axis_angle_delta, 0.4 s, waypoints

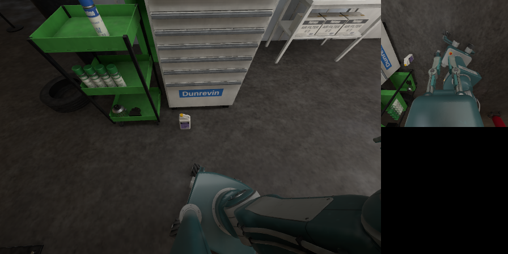R 309 -279 294, 8 -15 -99, -89 -47 0, 14. Base. Camera 2 178 625, 45 17 -88, 35 -94 0

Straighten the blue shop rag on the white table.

position: 0.0 0.1 0.0; rotation: 0.87 0.48 0.04 0.1
base: 7.9 -5.0 -0.7
